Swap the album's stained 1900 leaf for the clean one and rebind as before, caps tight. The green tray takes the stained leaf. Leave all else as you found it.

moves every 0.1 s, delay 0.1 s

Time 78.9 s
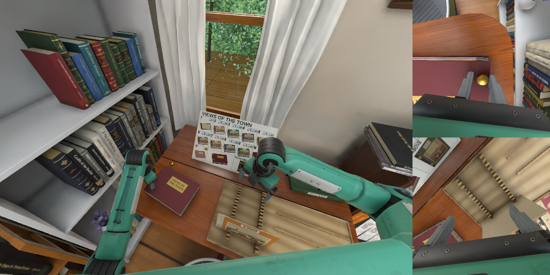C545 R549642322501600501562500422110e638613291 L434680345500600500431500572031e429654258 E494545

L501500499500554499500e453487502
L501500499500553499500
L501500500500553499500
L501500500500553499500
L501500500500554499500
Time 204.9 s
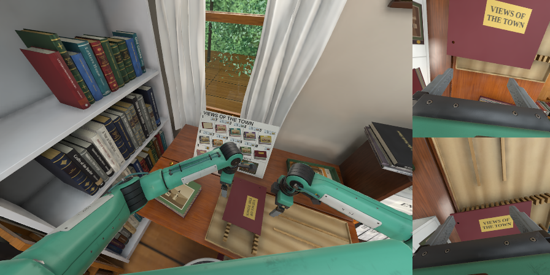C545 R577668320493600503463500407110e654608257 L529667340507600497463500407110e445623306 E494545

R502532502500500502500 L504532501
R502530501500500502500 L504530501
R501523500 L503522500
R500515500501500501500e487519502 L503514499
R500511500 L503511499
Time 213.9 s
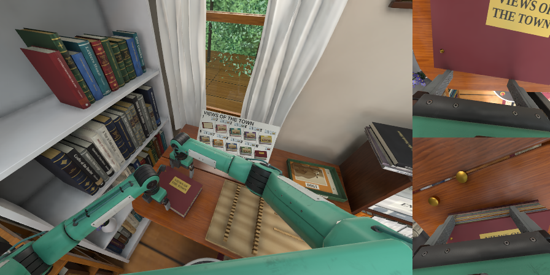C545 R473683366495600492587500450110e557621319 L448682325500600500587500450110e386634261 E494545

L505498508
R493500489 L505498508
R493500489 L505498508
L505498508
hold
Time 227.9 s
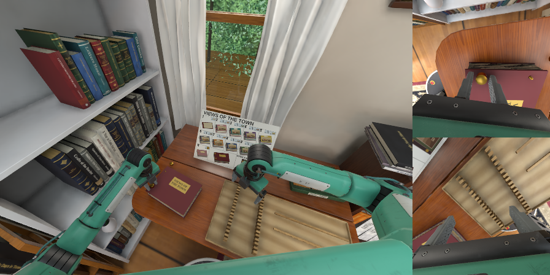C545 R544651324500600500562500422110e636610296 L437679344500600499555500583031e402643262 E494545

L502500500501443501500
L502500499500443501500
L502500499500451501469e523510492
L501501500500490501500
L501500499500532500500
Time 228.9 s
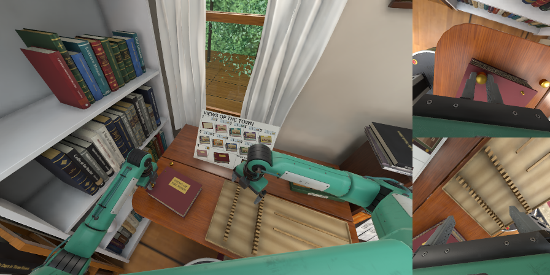C545 R544651324500600500562500422110e636610296 L437679344500600500538500592021e404645261 E494545

L500500500500558500500
L500500500500559499500
L500500500500559499500
L500500500500557500500
L499500500500558500500
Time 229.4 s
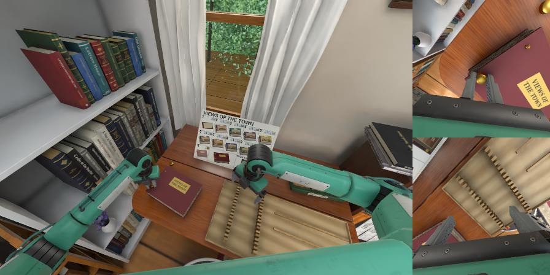C545 R544652324500600500562500422110e636610296 L437680344501600500599499513021e391635266 E494545

L499500500500559500500
L499500500500551500510
L500500500500511500500
L501500500500469500500
L502501498500448501500
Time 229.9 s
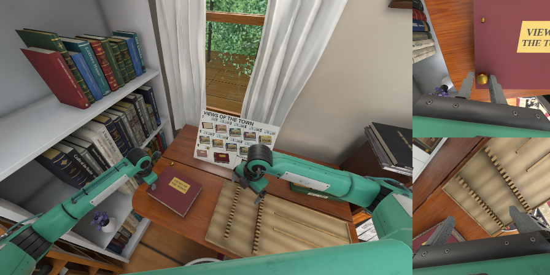C545 R544652324500600500562500422110e636610296 L436679344500600500580500440031e384627270 E494545

R502501499 L502500499500445501500
L502500499500444501500
L501501499500443501500
L501501499500443501500e512515485
L502501499501443501500
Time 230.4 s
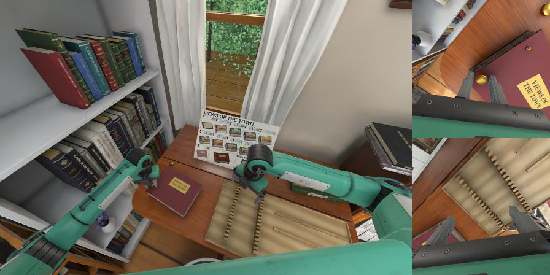C545 R544651324500600500562500422110e636610296 L437679344500600499594500535031e393637265 E494545

L502501500501444501500
L502501499500444500500
L502501499500444500500
L502501499500443501500
L502501499500443501500e526513491
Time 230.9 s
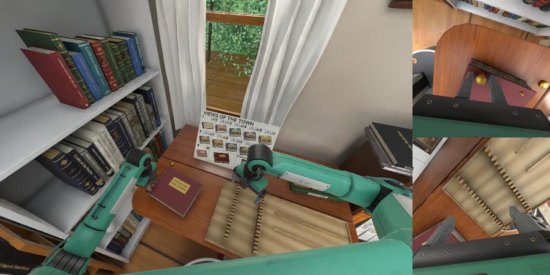C545 R544651324500600500562500422110e636610296 L437679344501600500527500596031e408647260 E494545

L502501499500451501469
L501500500500490501500
L501500500500532501500
L500500500500553500500
L500500500500558500500e454480505
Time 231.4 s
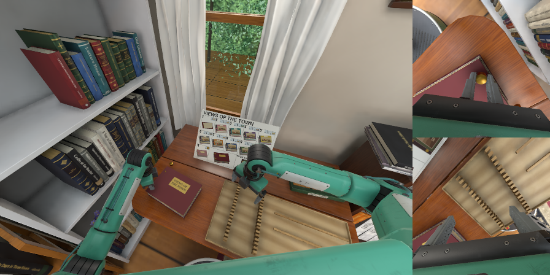C545 R543651324500600500562500422110e636610296 L437680344500600500477500597021e415650259 E494545

L500500500500558500500
L500500500500558500500
L500500500500558500500
L500500500500558499500
L500500500500558499500
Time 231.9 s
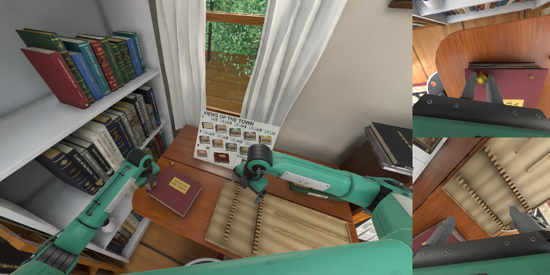C545 R544651324500600500562500422110e636610296 L437680344500600500565500576021e398641264 E494545

L500500500500559500500
L500500501500558500500
L500500501500558500500
L500499501500558499500
L500499500500554499500
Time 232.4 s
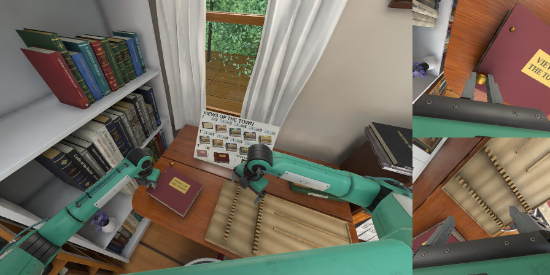C545 R544651324500600500562500422110e636610296 L437680344500600499598500482021e387631269 E494545

L500500500500535500500
hold
hold
hold
L500500500500478500510
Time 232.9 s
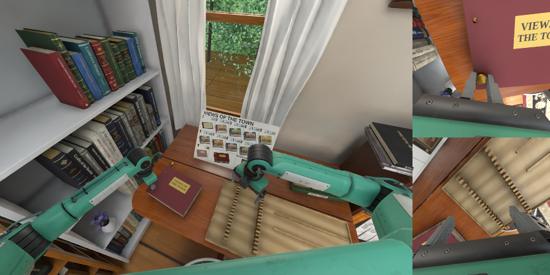C545 R544651324500600500562500422110e636610296 L437680344500600500570500428021e383626271 E494545

L500500500500454500500
L501500499500444501500
L502501498500443501500
L502501499500443501500
L502501499500444501500e510514486
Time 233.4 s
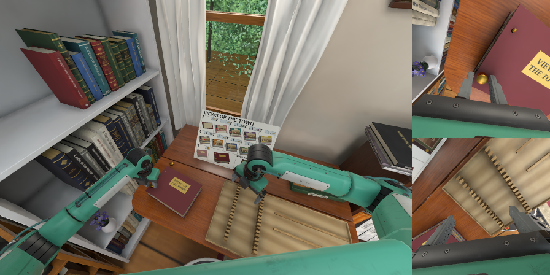C545 R544651324500600500562500422110e636610296 L437679344500600500599500484031e389633268 E494545

L502501499500443501500
L502500499501444501500
L502501499500443501500
L502501499500444501500
L502501499500443501500
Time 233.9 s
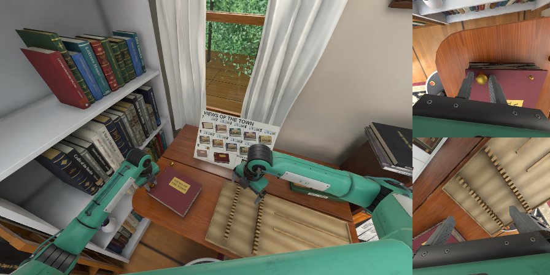C545 R544651324500600500562500422110e636610296 L437679344500600500564500577031e401643263 E494545

L502500499500444501500
L502501499500444501500e525513490
L501501500500451501469
L501500500501490501500
L501500499501532500500
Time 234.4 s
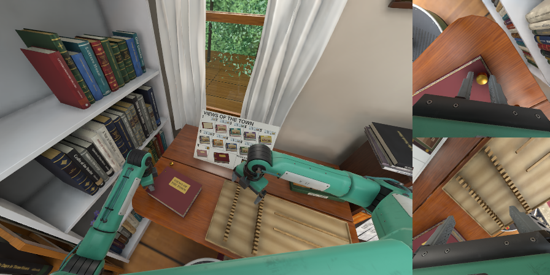C545 R544651324500600500562500422110e636610296 L437680344501600499459501591030e417651258 E494545

L501501499500553500500
L500501499500558500500e455480505
L500500499500558500500
L500500499500559500500
L500500499500558500500
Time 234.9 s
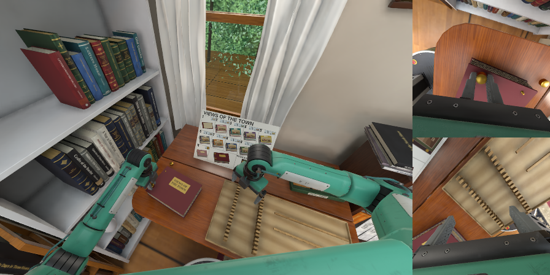C545 R544651324500600500562500422110e636610296 L437680344500600500539500592021e403644262 E494545

L500500499500558500500
L500500499500558500500
L500500500500558500500
L500500500500558500500
L500500500500558500500
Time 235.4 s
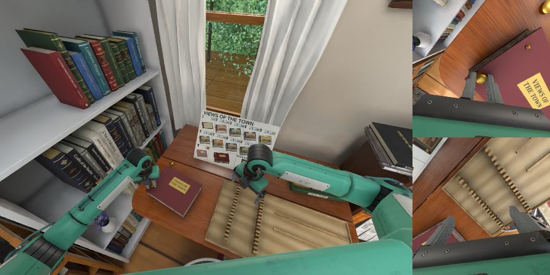C545 R544651324500600500562500422110e636610296 L437680344500600500597500523021e390634267 E494545

L500500500500557500500
L500500500500550500510
L500500500500512500500
L501500499500470500500
L502501498500448500500e504511486
